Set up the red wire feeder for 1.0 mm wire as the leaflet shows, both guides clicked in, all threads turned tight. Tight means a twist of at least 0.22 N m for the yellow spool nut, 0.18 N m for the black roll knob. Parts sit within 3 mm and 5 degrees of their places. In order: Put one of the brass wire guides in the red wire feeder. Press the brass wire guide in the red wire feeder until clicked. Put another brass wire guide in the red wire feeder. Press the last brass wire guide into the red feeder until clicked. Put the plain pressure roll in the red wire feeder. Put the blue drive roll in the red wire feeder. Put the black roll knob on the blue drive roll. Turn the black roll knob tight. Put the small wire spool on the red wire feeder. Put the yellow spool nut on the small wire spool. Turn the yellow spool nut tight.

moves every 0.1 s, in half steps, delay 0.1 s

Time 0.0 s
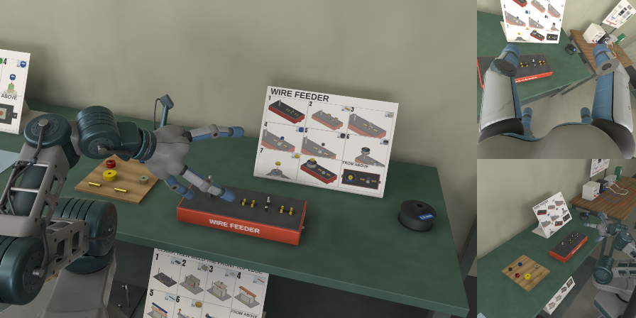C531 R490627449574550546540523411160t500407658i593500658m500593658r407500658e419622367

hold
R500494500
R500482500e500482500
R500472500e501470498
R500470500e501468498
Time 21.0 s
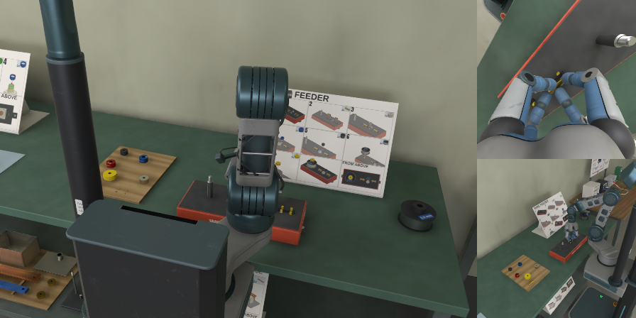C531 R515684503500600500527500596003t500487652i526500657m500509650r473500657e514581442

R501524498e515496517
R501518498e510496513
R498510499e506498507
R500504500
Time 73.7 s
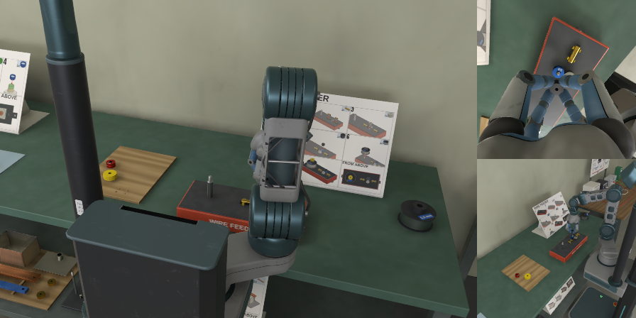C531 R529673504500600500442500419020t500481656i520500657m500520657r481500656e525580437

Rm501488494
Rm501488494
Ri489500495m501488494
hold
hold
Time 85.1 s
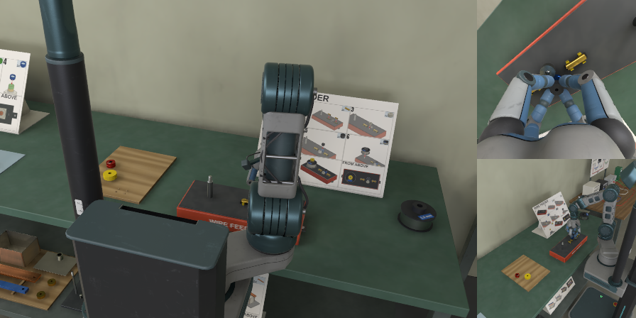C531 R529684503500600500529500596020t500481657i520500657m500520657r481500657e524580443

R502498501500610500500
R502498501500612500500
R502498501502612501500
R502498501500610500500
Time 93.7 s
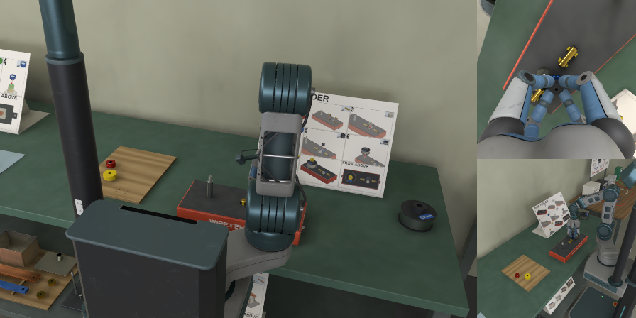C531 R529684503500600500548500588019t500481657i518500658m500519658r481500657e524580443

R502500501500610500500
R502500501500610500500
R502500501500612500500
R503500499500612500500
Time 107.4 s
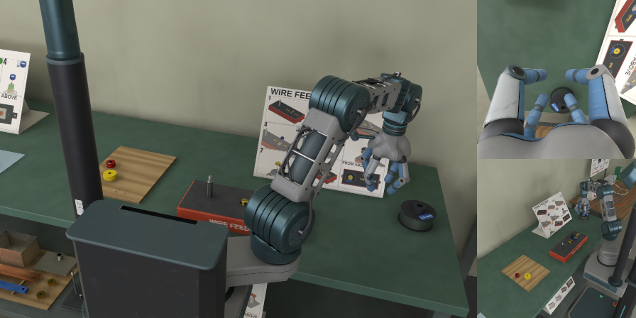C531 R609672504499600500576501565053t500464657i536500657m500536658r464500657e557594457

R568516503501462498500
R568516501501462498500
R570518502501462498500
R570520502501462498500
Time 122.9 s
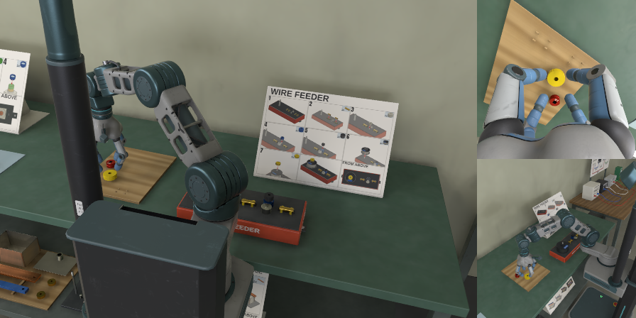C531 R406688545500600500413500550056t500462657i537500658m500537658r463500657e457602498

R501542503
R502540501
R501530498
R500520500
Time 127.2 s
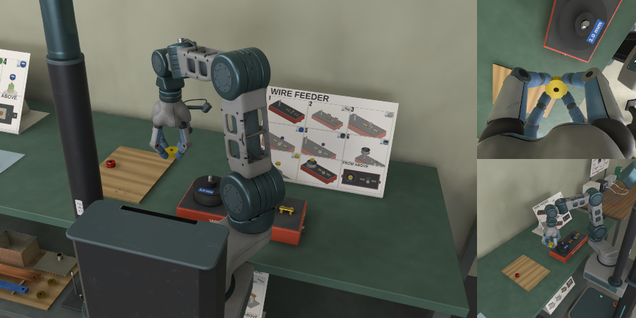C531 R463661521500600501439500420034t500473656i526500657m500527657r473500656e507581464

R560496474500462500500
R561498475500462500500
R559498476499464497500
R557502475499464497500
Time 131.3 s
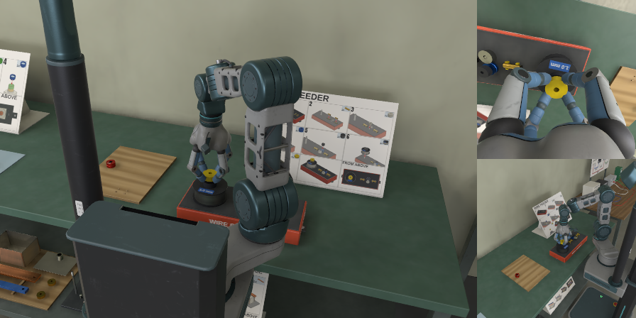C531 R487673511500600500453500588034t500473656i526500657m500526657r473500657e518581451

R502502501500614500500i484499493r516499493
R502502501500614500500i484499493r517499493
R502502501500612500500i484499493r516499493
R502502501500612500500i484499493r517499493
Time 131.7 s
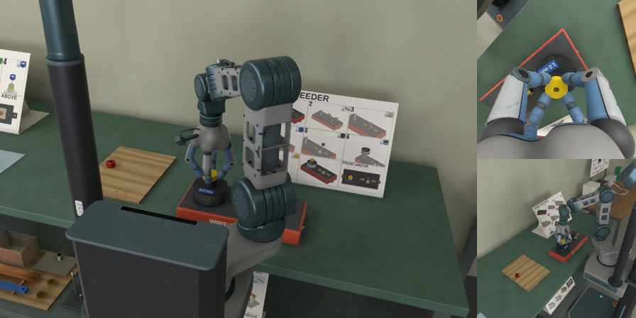C531 R487673511500600500531500595034t500473656i526500657m500526657r473500657e517580451

R502502501500612500500i484498493r517499493
R502502501500614500500i484498493r517498493
R502502501500614500500i484498493r517498493
R502502501500612500500i484498493r517498492
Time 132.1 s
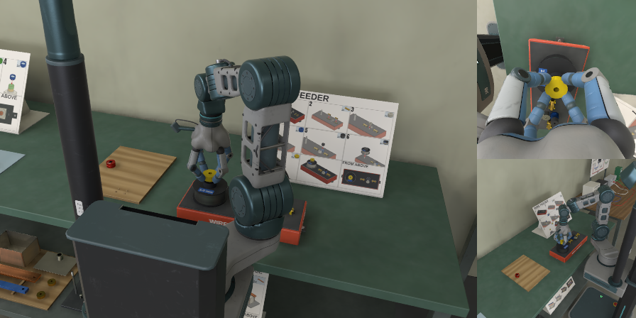C531 R487673511500600500591500542034t500473656i526500657m500526657r473500657e517580451

R502502501500612500500i484498493r517498492
R502502501500612500500i484498493r517498492
R502502501500612500500i484498493r517498492e506500502
R502502501500608500500i484498493r517498492
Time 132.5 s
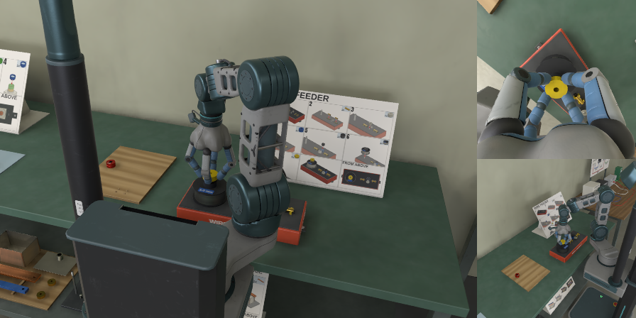C531 R487673511500600500593500464034t500474656i526500657m500527657r473500657e517580451

R502500501502588501500i484498493r517498492
R499502502500560500500i484498493r517498492
R500500500500532500500i484498493r517498492
Ri484498493r517498493
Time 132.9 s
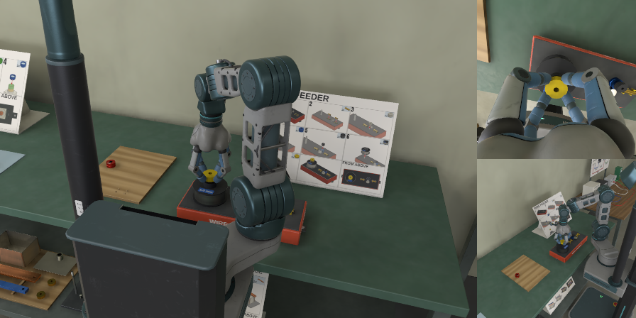C531 R487673511500600500567500426034t500473656i526500657m500526657r473500657e517580451

Ri484498493r517498493
Ri484498493r517498493
Rt500507497i488499495m500487495r513499495
Rt500502499i496500498m500496498r504500498
Rt500499500i501500500m500501500r499500500
Rt500497500i503500500m500503500r497500500
Rt500495500i505500500m500505500r495500500
hold
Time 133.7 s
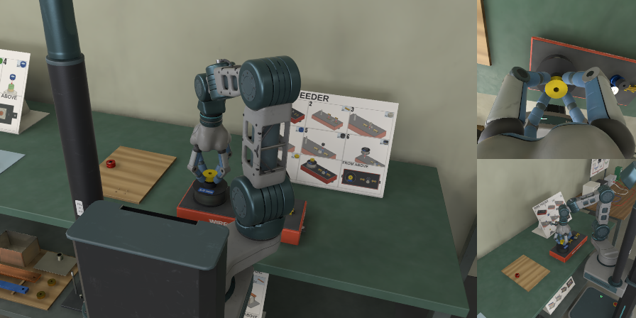C531 R487673511500600500567500426040t500470657i529500657m500530657r470500657e517580451

Ri504500500
Rt500498500i503500500m500503500r498500500
R500500500500492500500
R500500500500456500500t500498501
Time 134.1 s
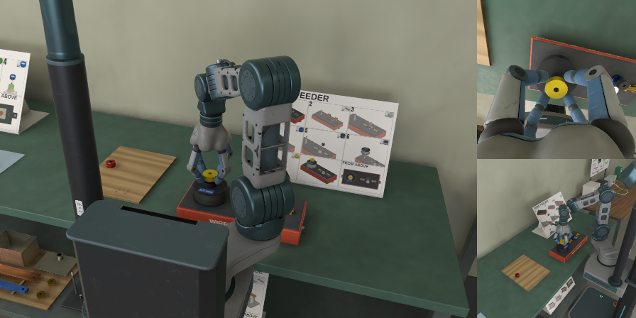C531 R487673511500600500568500427048t500467657i533500657m500533657r467500657e517580451

R500500500500414500500r499500501
R500500500500394500500
R502500501500390500500i501500500
R502500501500390500500
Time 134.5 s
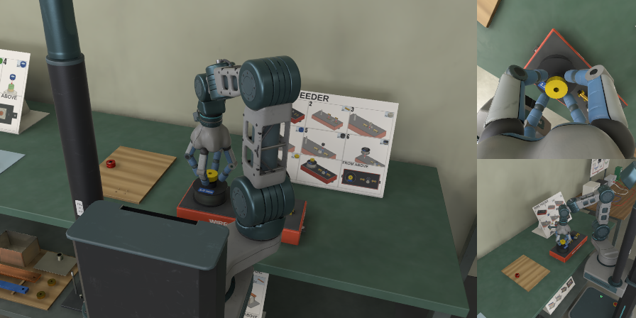C531 R487673511500600500599500487050t500465658i534500657m500534657r466500658e517580451

R500500500500388500500
R500500500500388500500
R500500500500390500500
R500500500500390500500
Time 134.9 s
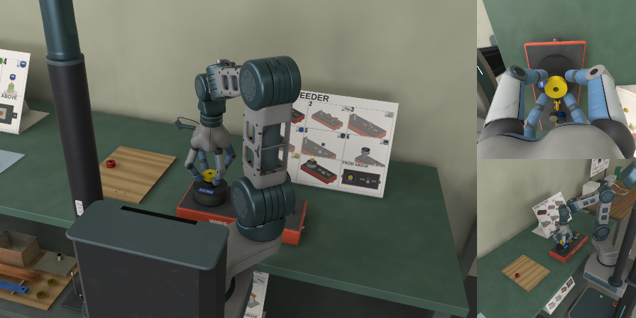C531 R487673511500600500577500563050t500465658i535500657m500534657r466500658e517580451

R500500500500390500500
R500500500500390500500
R500500500500390500500
R500500500501388498500
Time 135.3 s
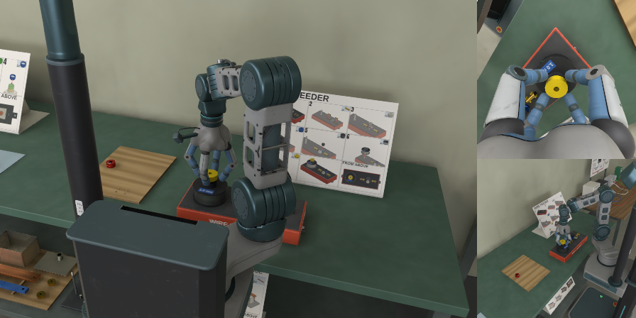C531 R487673511500600500508500600050t500465658i535500657m500534657r466500658e517580451

R500500500501388498500
R500500500500390500500
R500498500500390500500
R500498500500390500500
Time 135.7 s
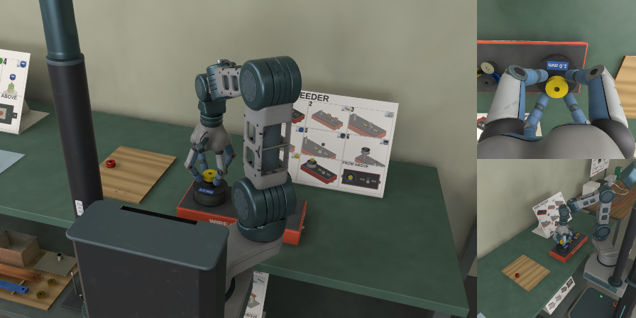C531 R488673511500600500433500574050t500465658i535500657m500534657r466500658e518580451

R498500499501390498500
R500500500501390498500
R500500500500388500500
R500500500500390500500
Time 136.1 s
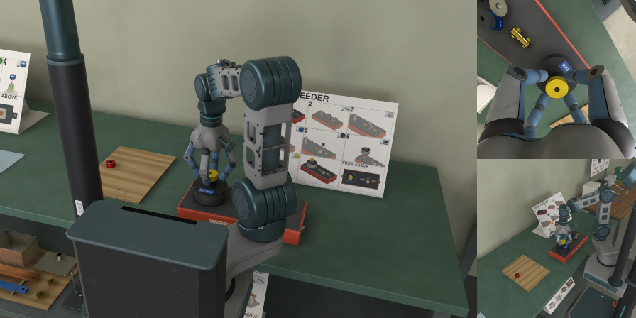C531 R487673511500600500400500503050t500465658i535500657m500534657r466500658e518580451

R500500500500390500500
R500498500501390498500
R500498500501388498500
R500500500500388500500
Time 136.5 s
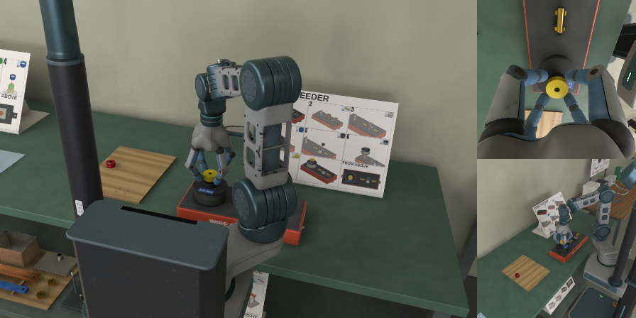C531 R487672511500600500429500429050t500465658i535500657m500534657r466500658e518580451

R500500500500394500500
R500500500500416500500
R500500500500442500500
R500500500500470500500
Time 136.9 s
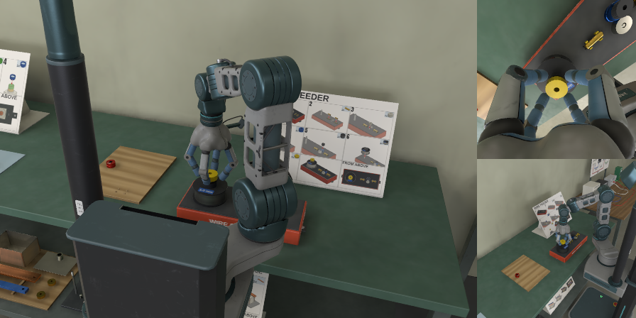C531 R487672511500600500484500401050t500465658i535500657m500534657r466500658e517580451

hold
hold
Rt500505500i495500501m500495501r506500500
Ri490500501m500490501
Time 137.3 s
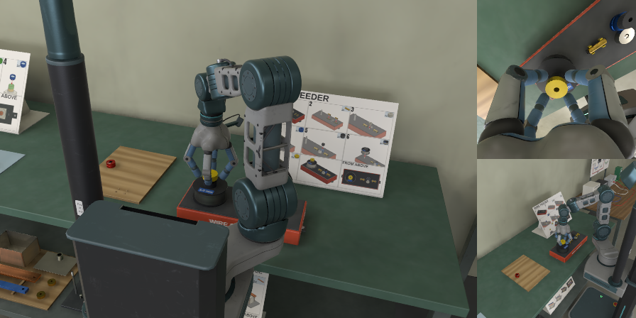C531 R487672511500600500488500401049t500466658i534500657m500534657r466500658e517580451

Rt500505500m500496500r506500500
Rt500505500i494500500m500494500r506500500
Rt500505500i498500499m500499499
Rt500502499i494500497m500493498r505500498
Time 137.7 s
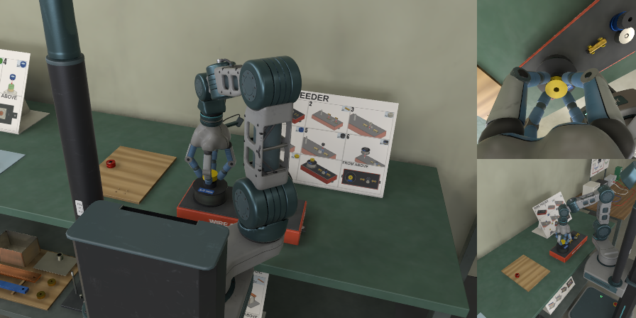C531 R487672511500600500488500401037t500473658i527500658m500529658r472500659e517580451

Rt500505497i487500495m500487495r511500495
Rt500508495i482500492m500482492r516500492
R500500500500508500500t500509496i482500492m500482492r517500492
R500500500500544500500t500509496i481500491m500481491r518500491
R499498502500586500500
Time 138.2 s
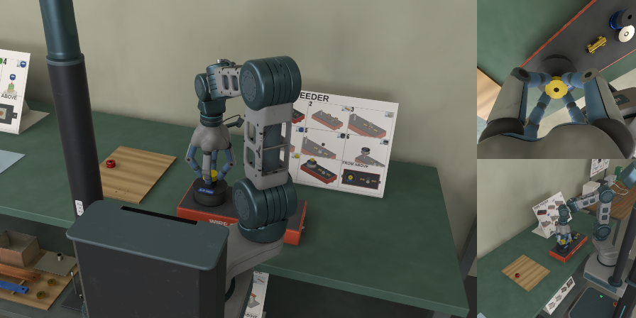C531 R487673511500600500475500403034t500474656i526500657m500527657r473500657e517580451

R499498502500606500500
R499498502502610501500r518500492
R499498502502612501500
R499498502500612500500
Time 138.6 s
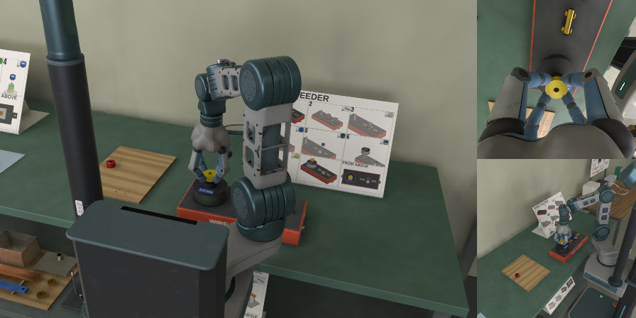C531 R487673511500600500414500450034t500474656i526500657m500527657r473500657e517580451

R499498502500612500500
R501498503500612500500
R501498503500610500500e506502502
R501498503500610500500
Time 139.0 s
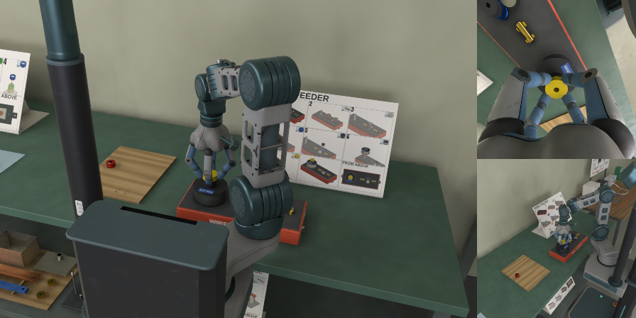C531 R487673511500600500404500528034t500474656i526500657m500526657r473500657e517580451

R501498503502612501500
R501498503500612500500
R501498503500612500500
R501498503500612500500
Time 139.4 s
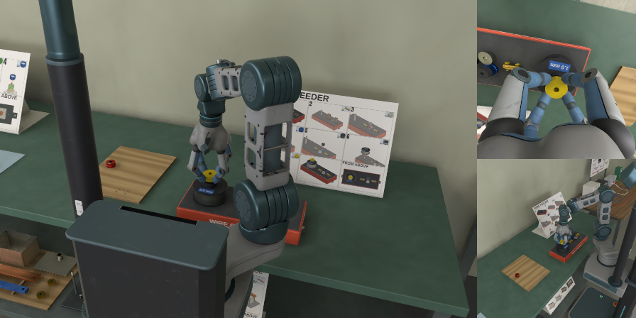C531 R487673511500600500454500589034t500474656i526500657m500526657r473500657e518580451

R501498503500612500500
R501498503500610500500
R502498501500610500500
R502498501500612500500
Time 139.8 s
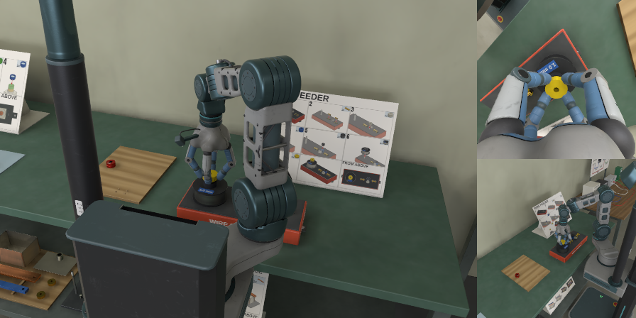C531 R487673511500600500532500595034t500474656i526500657m500526657r473500657e517580451

R502498501500612500500
R502498501500612500500
R502498501500612500500
R502498501500612500500
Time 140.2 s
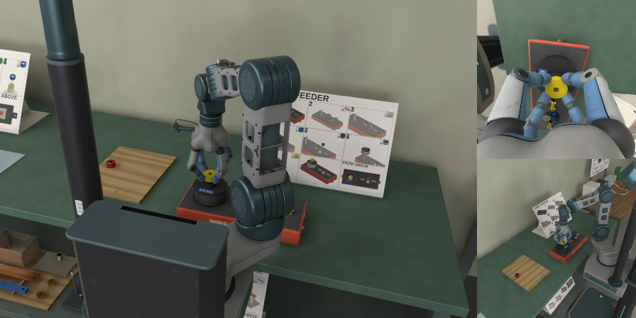C531 R487673511500600500591500541034t500474656i526500657m500526657r473500657e517580451

R502498501500610500500
R502498501500610500500
R502498501500612500500
R502498501500608500500
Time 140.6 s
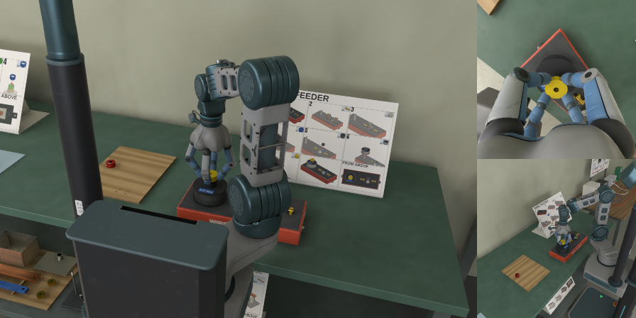C531 R487673511500600500593500463034t500474656i525500657m500526657r473500657e516580451

R500498500500584500500e506502500
R500498500500558500500
R500498500500530500500
R500498500500510500500
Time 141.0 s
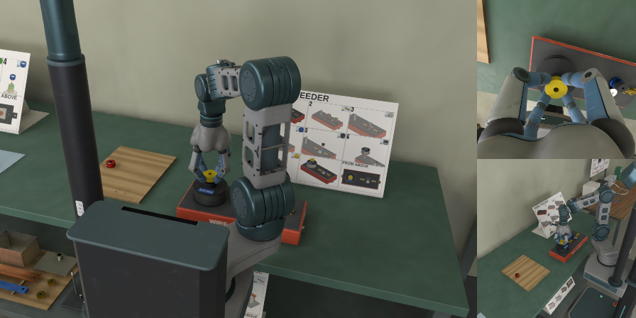C531 R487673511500600500566500425034t500474656i526500657m500526657r473500657e517581451

hold
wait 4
R502496501
hold
hold
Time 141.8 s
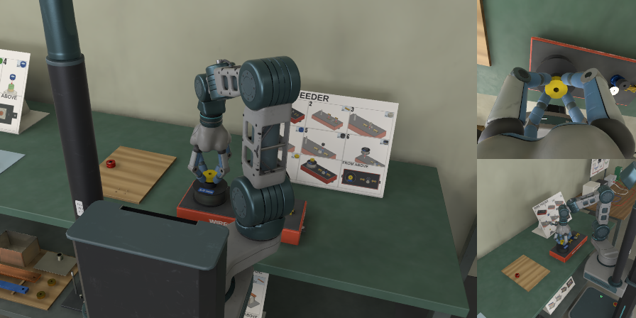C531 R487673511500600500566500425034t500474656i526500657m500527657r473500657e517581451

Rt500504498i490500496m500490496r509500496
Rt500501500i501500500m500501500r501500500
Rt500498500i502500500m500502500r498500500
Rt500496500i504500500m500504500r496500500
R500498500t500493500i508500499m500506499r494500499
Rt500493501i507500500m500506500r494500500
Rt500496501m500504500r496500500
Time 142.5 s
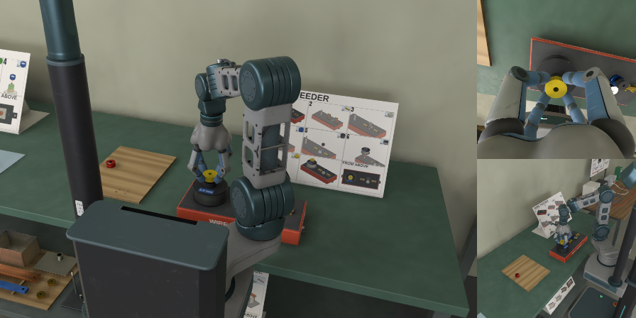C531 R487672511500600500566500425045t500468656i531500657m500532657r468500657e517581451

Rr499500500
R500500500500476500500
R500500500500434500500
R500500500500402500500
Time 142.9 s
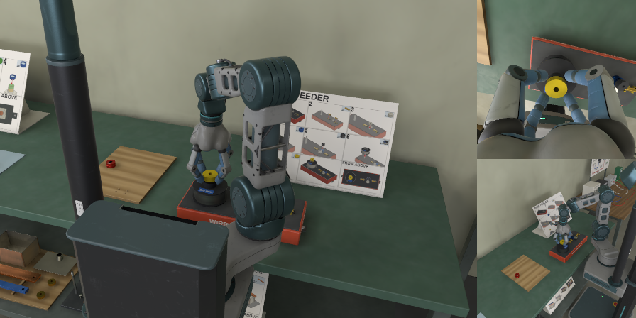C531 R487672511500600500575500434050t500465657i534500657m500534657r465500657e517581451

R500500500500390500500
R500500500500388500500
R500500500500388500500
R500500500500390500500
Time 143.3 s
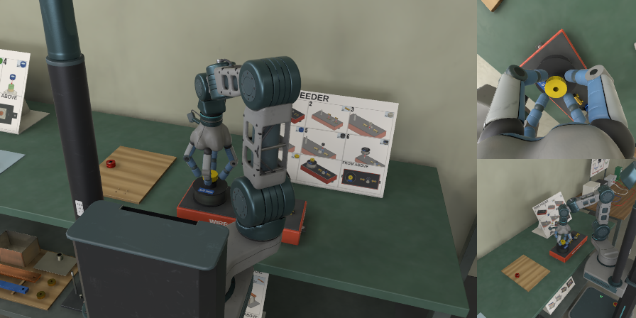C531 R487673511500600500600500507050t500465657i534500657m500534657r465500657e517581451

R500500500500390500500
R500500500500388500500
R500500500500388500500
R500500500500390500500
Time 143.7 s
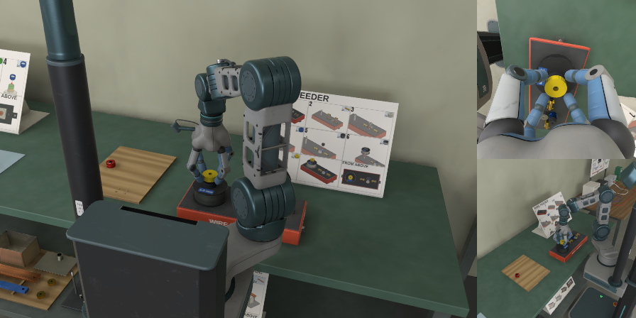C531 R487673511500600500571500571050t500465657i534500657m500534657r465500657e517581451

R500500500500390500500
R500500500500390500500
R500500500500390500500
R500500500501390498500
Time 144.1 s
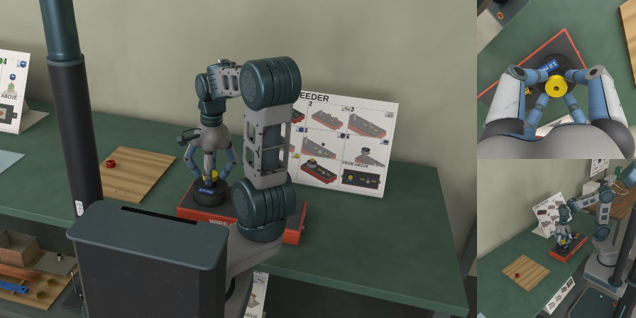C531 R487673511500600500488500599050t500465657i534500657m500534657r465500657e517581451

R500500500501388498500
R500500500500388500500
R500500500500390500500
R500500500500390500500
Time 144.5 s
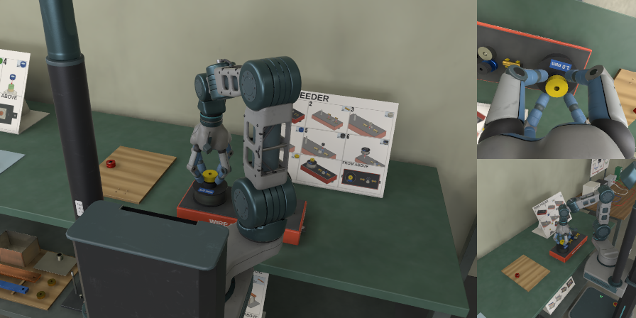C531 R487673511500600500419500559050t500465657i534500657m500534657r465500657e517581451

R500500500500390500500
R500500500501390498500
R500500500501390498500
R498498499500388500500
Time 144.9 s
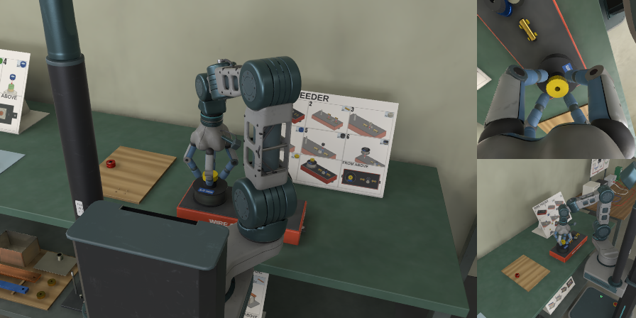C531 R487673511500600500401500483050t500465657i534500657m500534657r465500657e517581451

R500498500500390500500
R502500501500390500500
R500500500500390500500
R500500500500404500500
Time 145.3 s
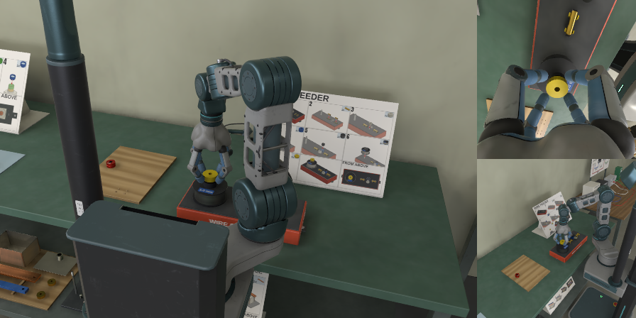C531 R487673511500600500444500417050t500465657i534500657m500534657r465500657e517581452

R500500500502428501500
R500500500502456501500
hold
R500500500500496500500
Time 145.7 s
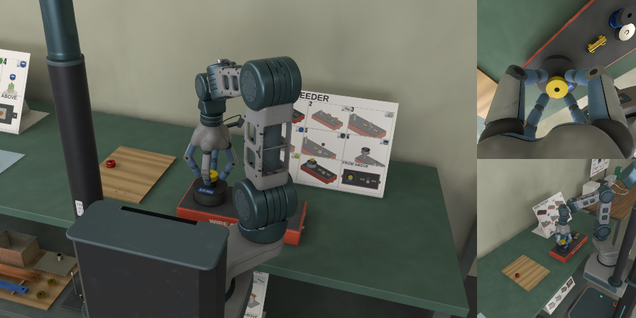C531 R487673511500600500487500401050t500465657i534500657m500534657r465500657e518581451

hold
Rt500510500i495500500m500490500r510500500
hold
Rt500505500i495500500m500495500r505500500
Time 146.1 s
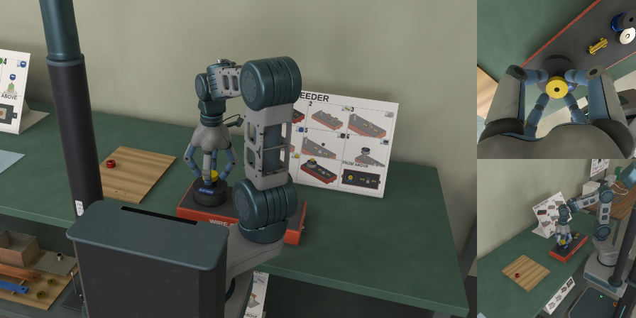C531 R487673511500600500488500401042t500470658i533500658m500531658r469500658e518581451

Rt500503500i495500500m500500499r501500500
Rt500501500i495500500
Rt500502499i498500499m500496499r504500499
Rt500504498i494500497m500490497r509500497
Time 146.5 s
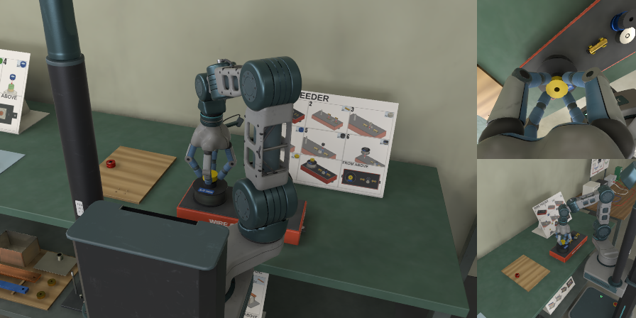C531 R487673511500600500488500401036t500474657i528500657m500529657r472500658e518581451

Rt500507496i490500495m500485495r514500494
R500500500500524500500t500508496i488500495m500485494r514500494
R500500500500568500500t500508497
R500498500500600500500i488500495m500485494r514500494
R500498500500610500500t500509496i486500494m500483493r516500493
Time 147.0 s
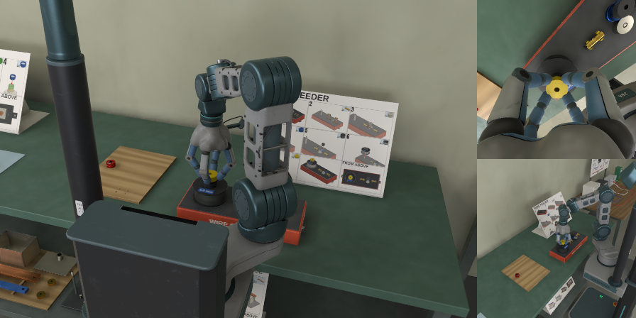C531 R487673511500600500457500410034t500475657i527500657m500528657r474500657e517581451

R500500500500610500500t500510496i484500493m500481492r518500492
R500500500500610500500t500511496
R499498502500612500500
R499498502500612500500
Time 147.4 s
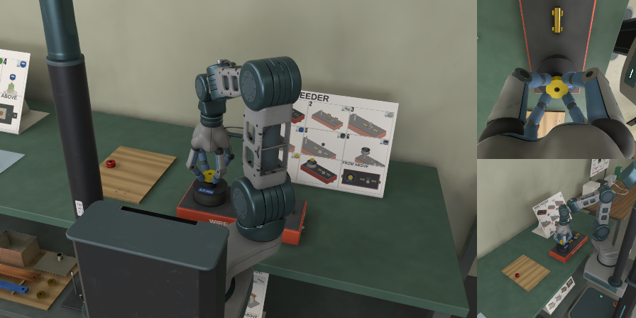C531 R488673511500600500405500468033t500475657i526500657m500527657r474500657e517581451

R499500502500610500500
R499500502500610500500e504502506
R499500502500612500500
R499498502501612503500
